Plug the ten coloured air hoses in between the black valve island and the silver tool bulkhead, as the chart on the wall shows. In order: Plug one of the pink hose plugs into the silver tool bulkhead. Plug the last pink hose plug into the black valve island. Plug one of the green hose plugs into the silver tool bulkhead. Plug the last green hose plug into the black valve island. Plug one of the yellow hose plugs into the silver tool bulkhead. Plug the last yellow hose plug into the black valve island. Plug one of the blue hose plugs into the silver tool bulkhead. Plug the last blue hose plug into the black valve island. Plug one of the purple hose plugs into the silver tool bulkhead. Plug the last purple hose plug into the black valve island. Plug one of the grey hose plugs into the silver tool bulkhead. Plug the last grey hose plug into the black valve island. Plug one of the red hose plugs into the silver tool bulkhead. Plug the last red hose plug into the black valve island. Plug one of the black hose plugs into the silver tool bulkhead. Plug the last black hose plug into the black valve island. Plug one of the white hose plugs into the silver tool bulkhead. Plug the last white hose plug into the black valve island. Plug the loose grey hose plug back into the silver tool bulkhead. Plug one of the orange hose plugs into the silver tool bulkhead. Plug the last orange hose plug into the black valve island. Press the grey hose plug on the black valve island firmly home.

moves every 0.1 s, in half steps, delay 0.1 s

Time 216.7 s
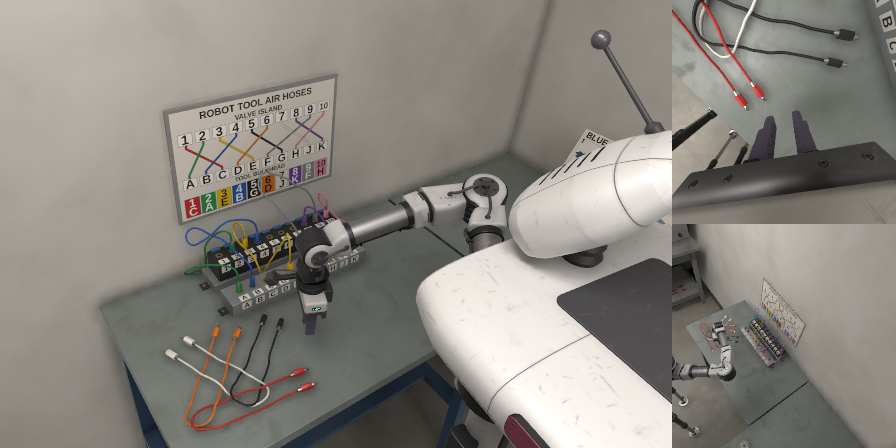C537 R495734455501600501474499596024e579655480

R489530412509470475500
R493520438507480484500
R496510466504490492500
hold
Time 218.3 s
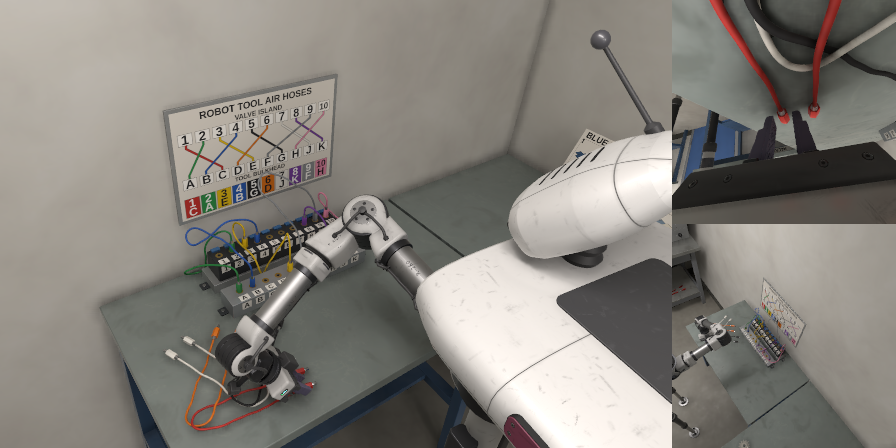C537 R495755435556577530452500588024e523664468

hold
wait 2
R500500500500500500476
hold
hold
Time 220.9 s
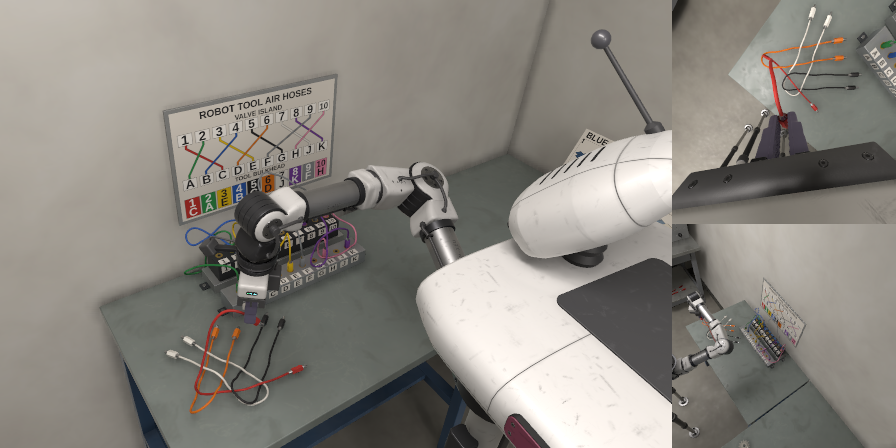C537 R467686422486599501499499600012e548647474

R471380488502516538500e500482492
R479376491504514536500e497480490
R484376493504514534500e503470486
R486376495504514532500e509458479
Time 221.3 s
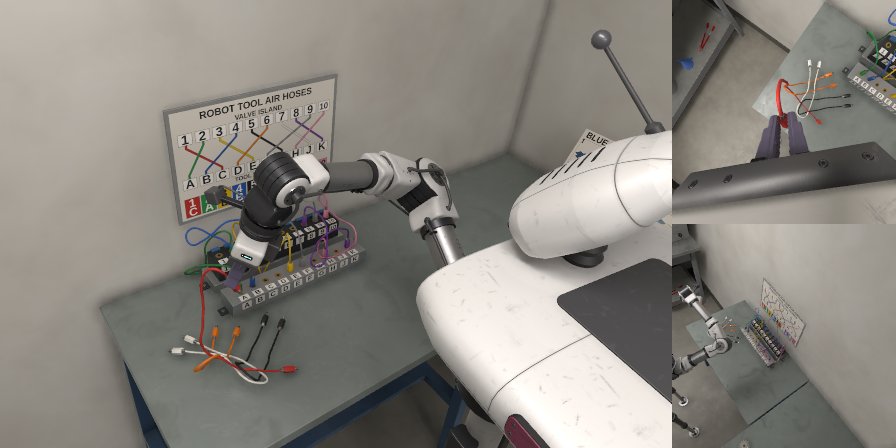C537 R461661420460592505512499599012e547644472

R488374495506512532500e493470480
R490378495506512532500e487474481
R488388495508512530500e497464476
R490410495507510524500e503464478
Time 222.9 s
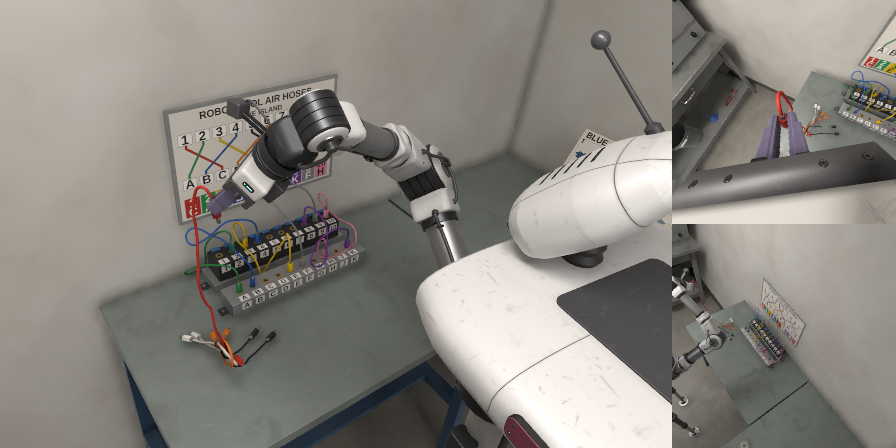C537 R458623418434573517525500597012e546632464

R500470500
R500442500
R500426498e480472471
R500446498e465492480
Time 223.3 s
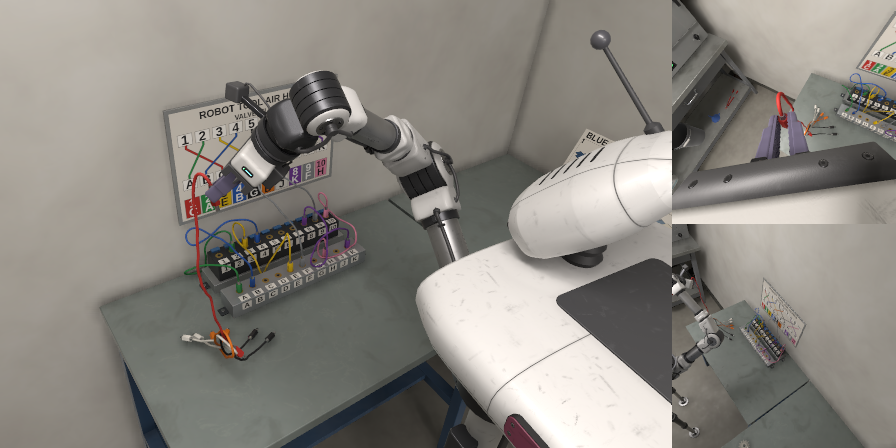C537 R458616418434573517525500597012e545629462

R498536500e475538519
R498608502e497566546
R500530504e501518514
R502420500e494458466
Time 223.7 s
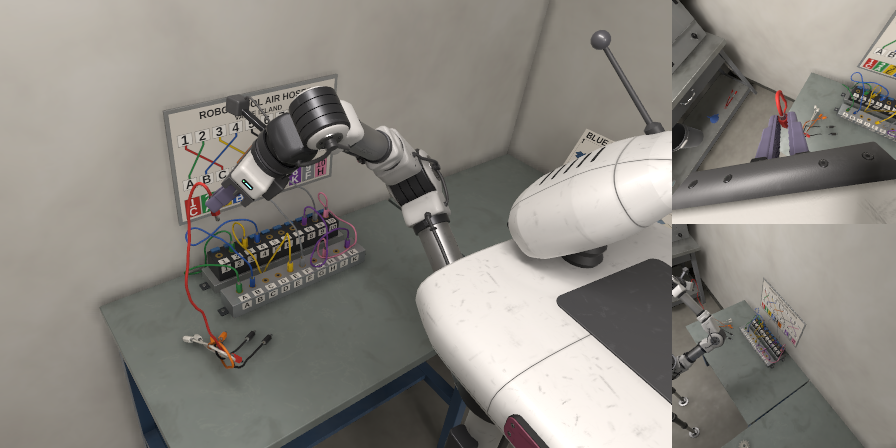C537 R457624419434573517525500597012e541635464

R504470494e497484488
R502578498e506542532
R496530508e503516512
R498412504e494452460
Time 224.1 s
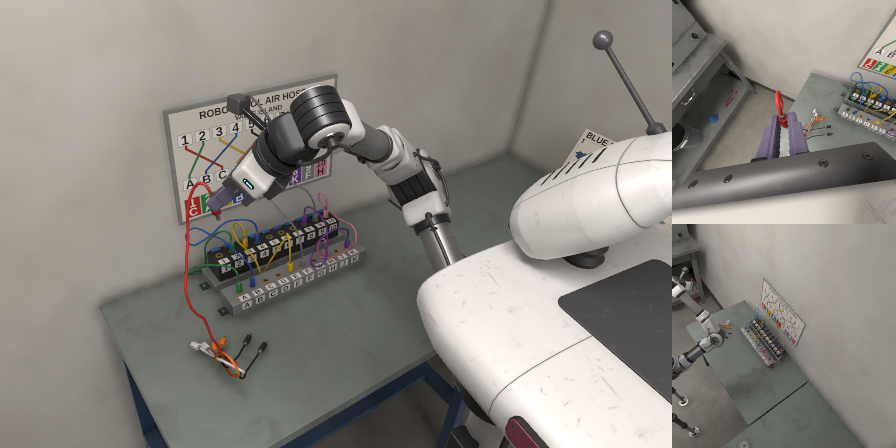C537 R458624418434573517525500597012e541634464

R505394490
R504454492
hold
hold
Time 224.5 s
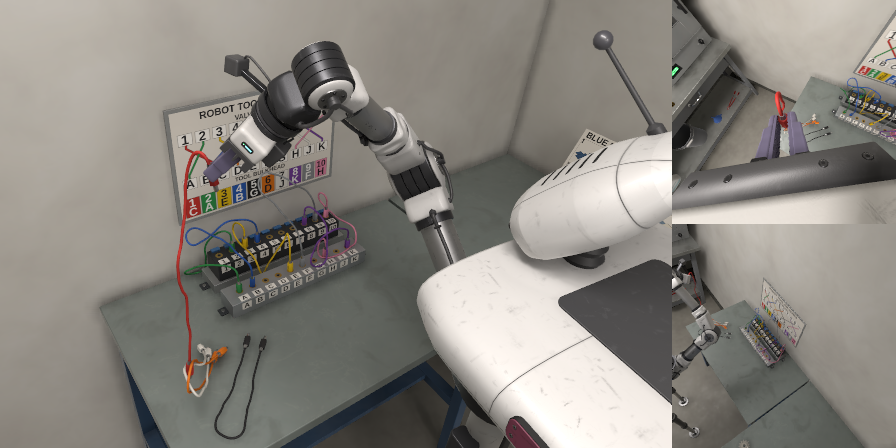C537 R458608418434573517525500597012e540627458

hold
hold
hold
R500500500
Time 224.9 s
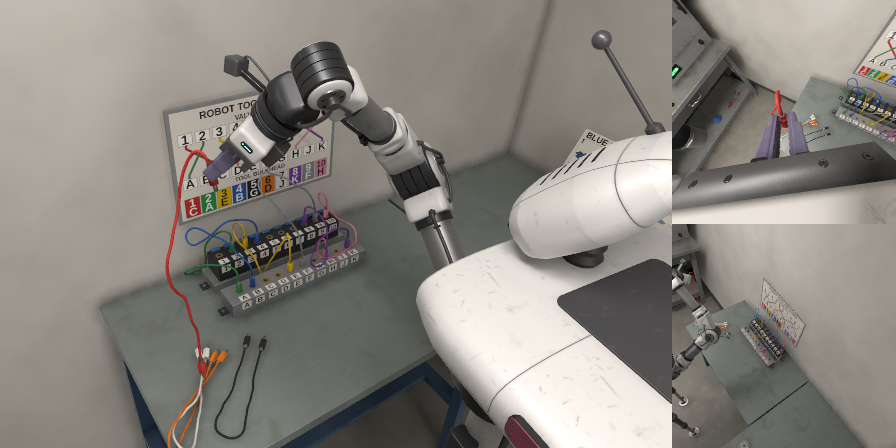C537 R458608418434573517525500597012e540627458

hold
hold
hold
hold
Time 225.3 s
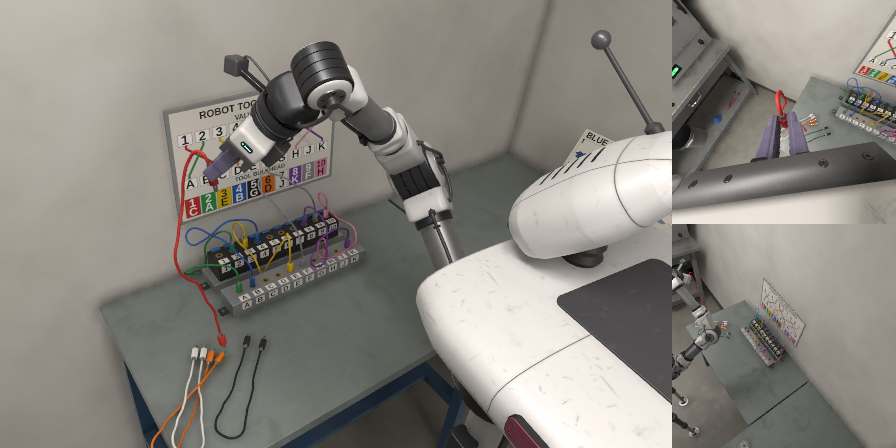C537 R458608418434573517525500597012e540627458

hold
hold
hold
hold
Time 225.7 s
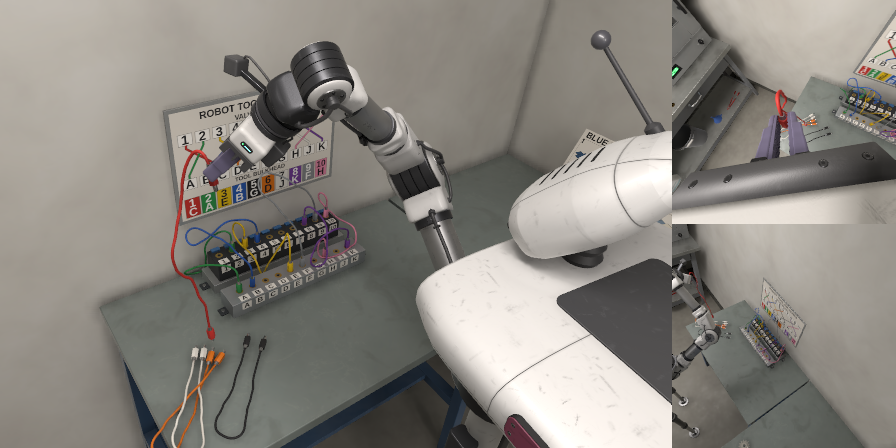C537 R458608418434573517525500597012e540627458

hold
hold
hold
hold
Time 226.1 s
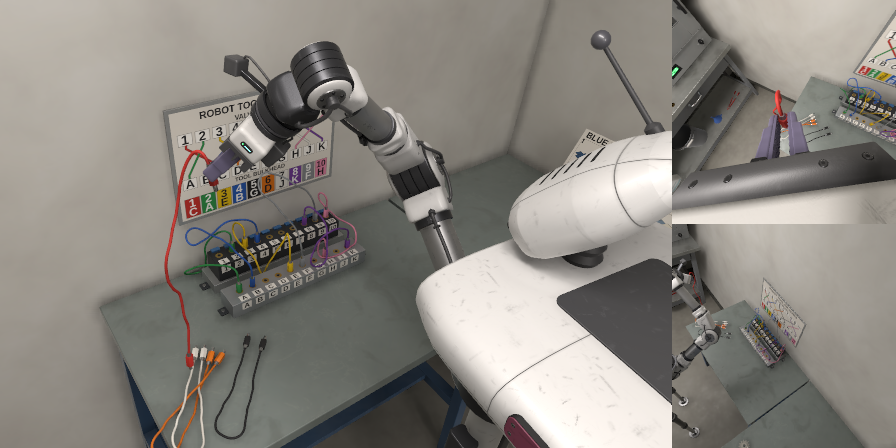C537 R458608418434573517525500597012e540627458

hold
hold
hold
hold
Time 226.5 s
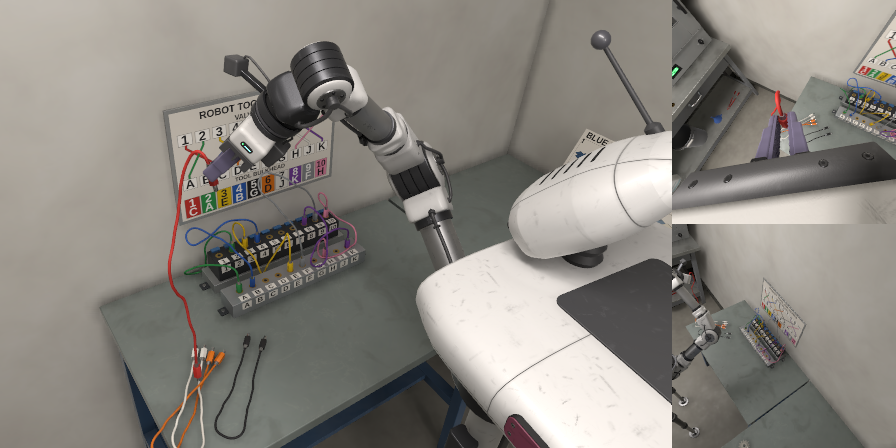C537 R458608418434573517525500597012e540627458

hold
hold
hold
hold
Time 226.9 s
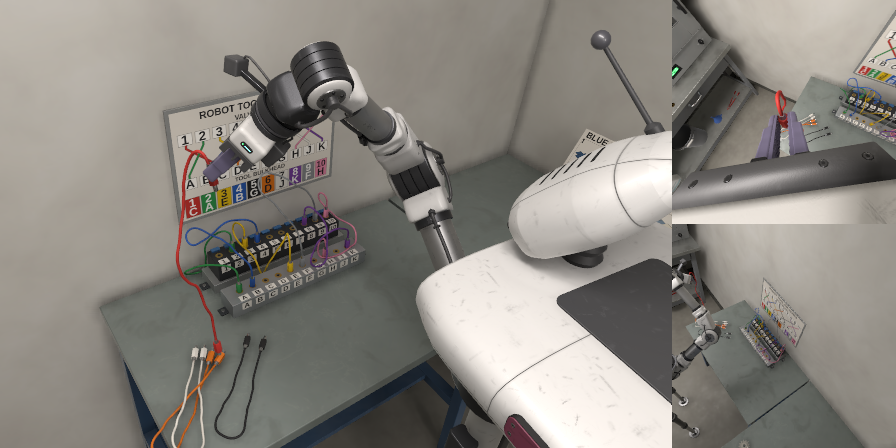C537 R458608418434573517525500597012e540627458

hold
hold
hold
hold
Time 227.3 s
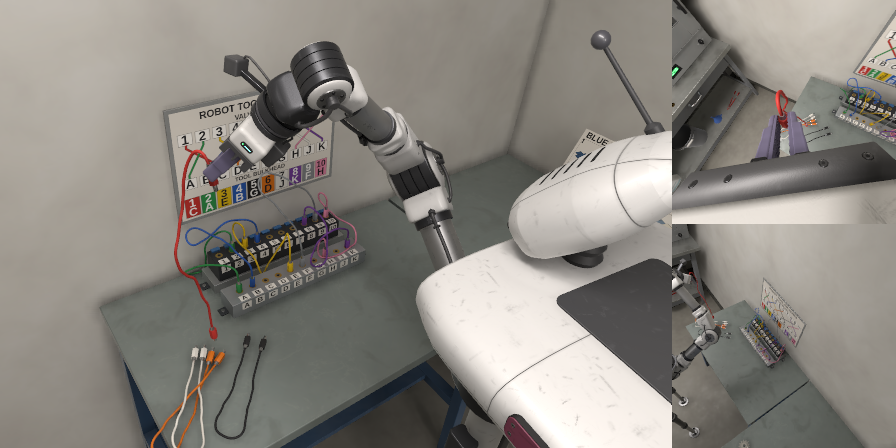C537 R458608418434573517525500597012e540627458

hold
hold
hold
hold
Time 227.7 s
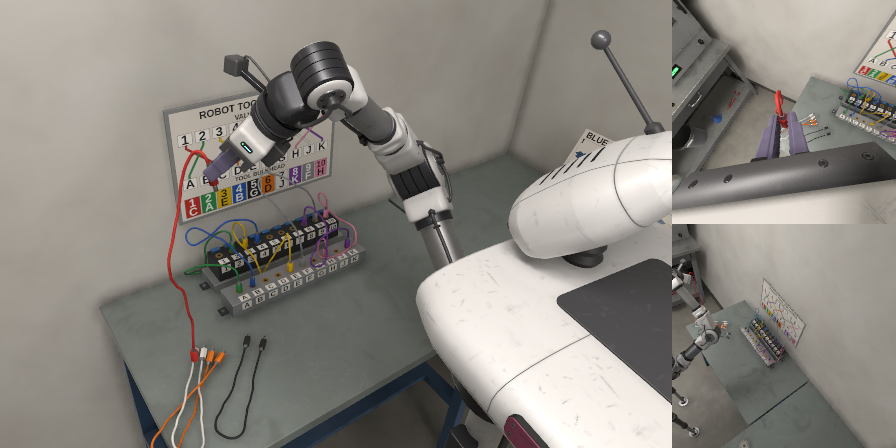C537 R458608418434573517525500597012e540627458

hold
hold
hold
hold
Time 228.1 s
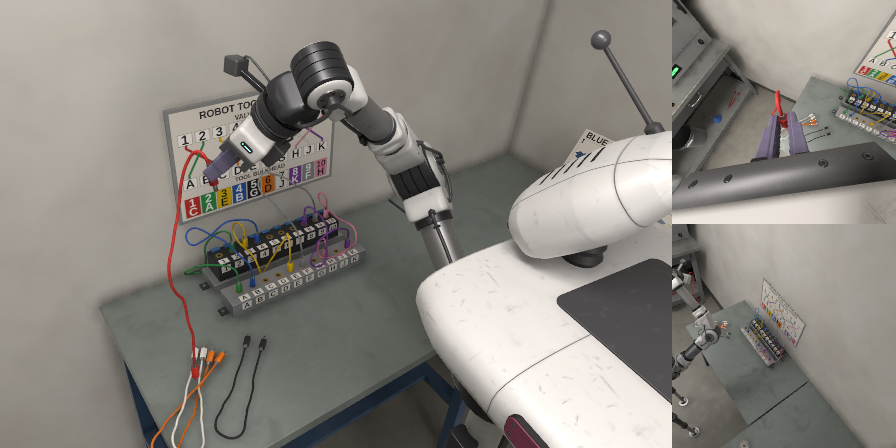C537 R458608418434573517525500597012e540627458

hold
hold
hold
hold
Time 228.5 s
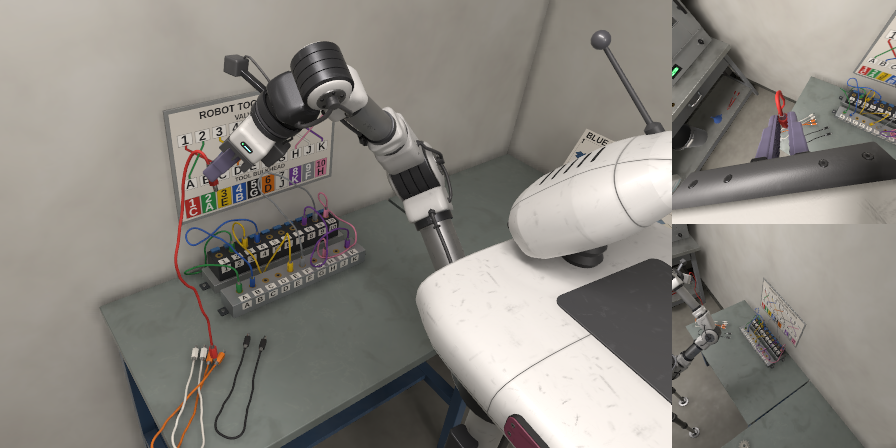C537 R458608418434573517525500597012e540627458

hold
hold
hold
hold
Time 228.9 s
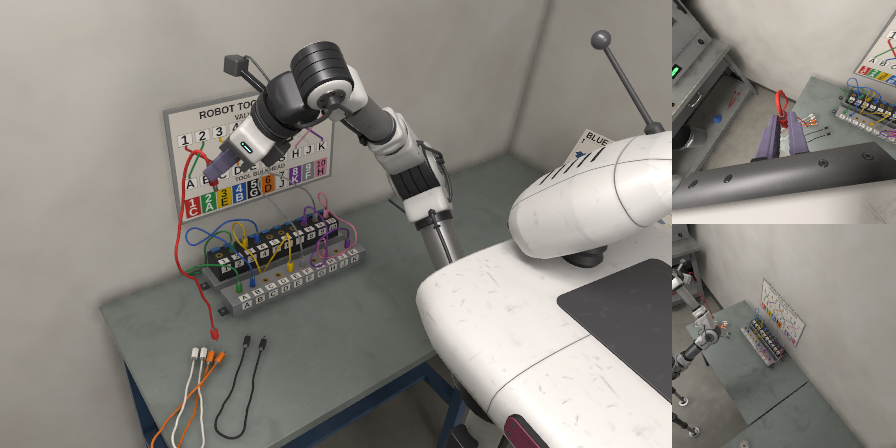C537 R458608418434573517525500597012e540627458

hold
hold
hold
hold
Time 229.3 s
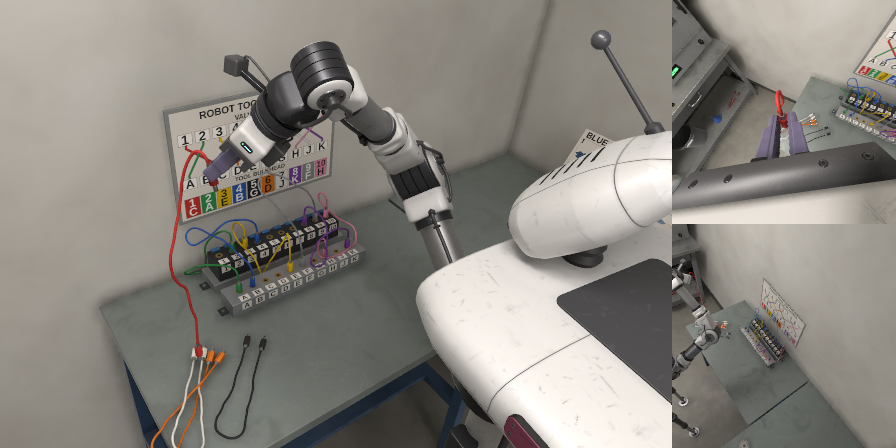C537 R458608418434573517525500597012e540627458

hold
hold
hold
hold
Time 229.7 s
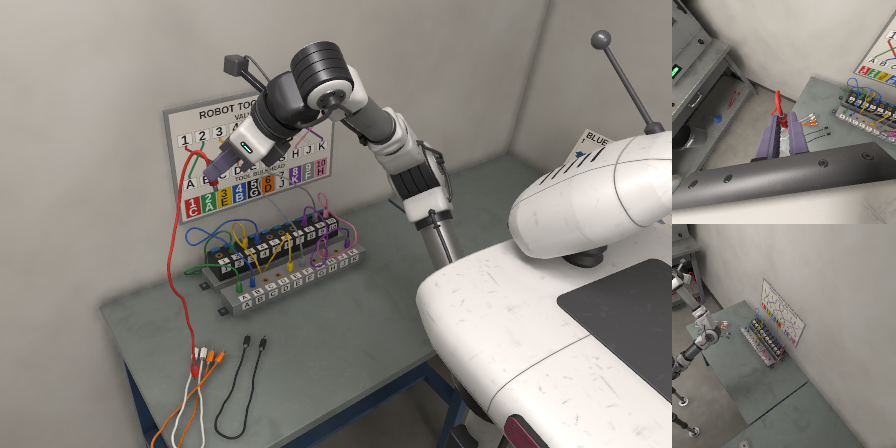C537 R458608418434573517525500597012e540627458

hold
hold
hold
hold
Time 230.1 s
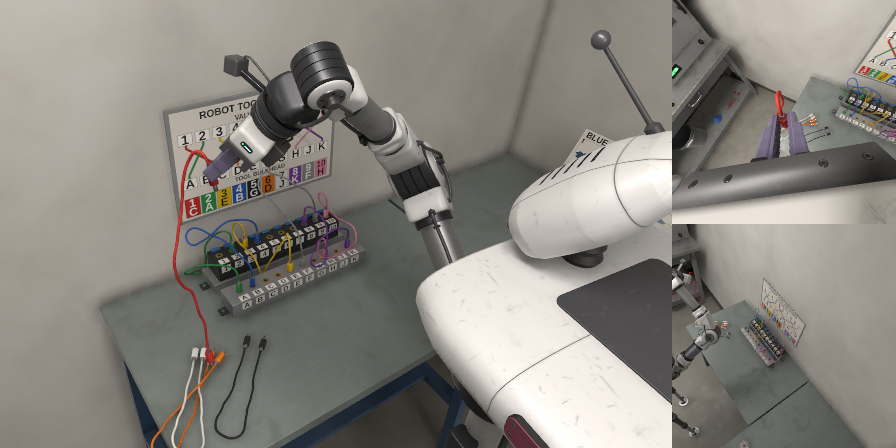C537 R458608418434573517525500597012e540627458

hold
hold
hold
hold
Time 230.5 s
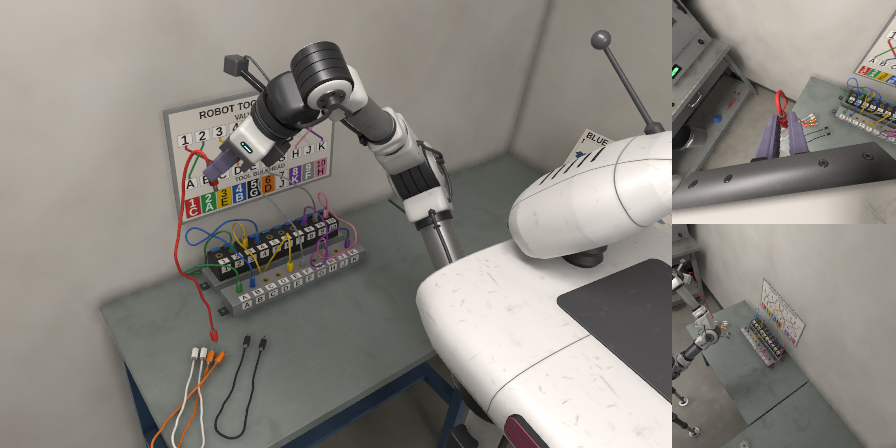C537 R458608418434573517525500597012e540627458

hold
hold
hold
hold
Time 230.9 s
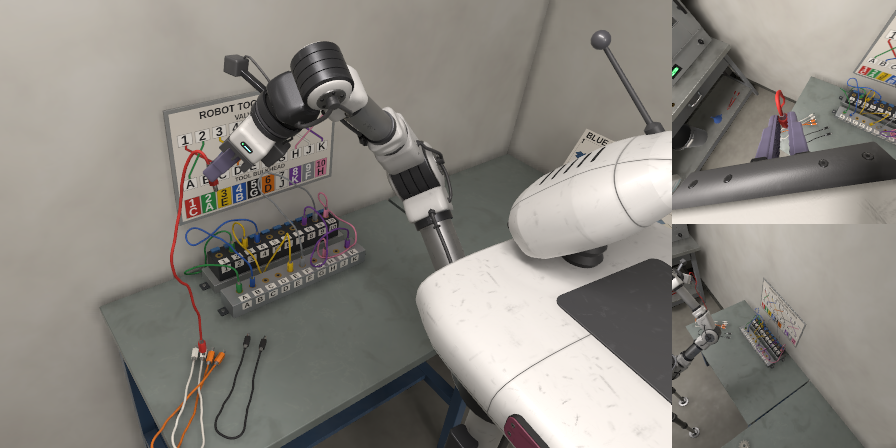C537 R458608418434573517525500597012e540627458

hold
hold
hold
hold
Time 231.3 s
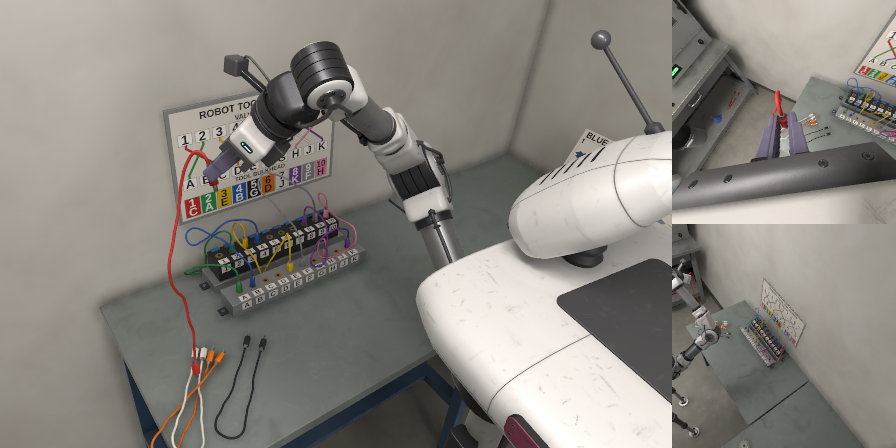C537 R458608418434573517525500597012e540627458

hold
hold
hold
hold
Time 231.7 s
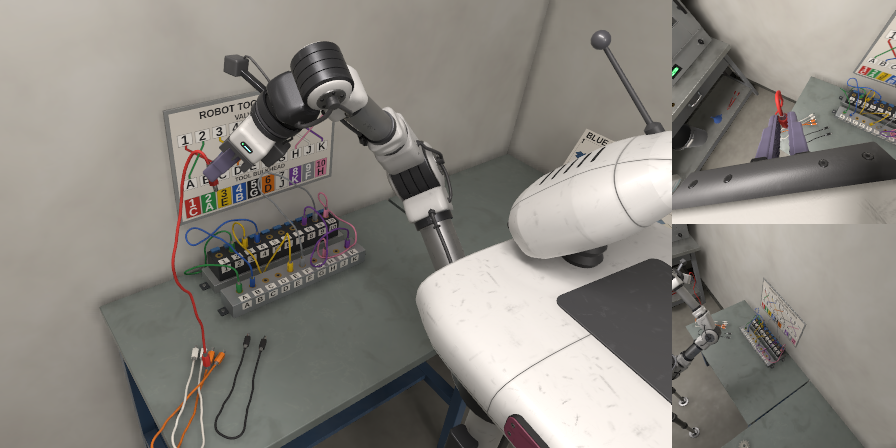C537 R458608418434573517525500597012e540627458

hold
hold
hold
hold
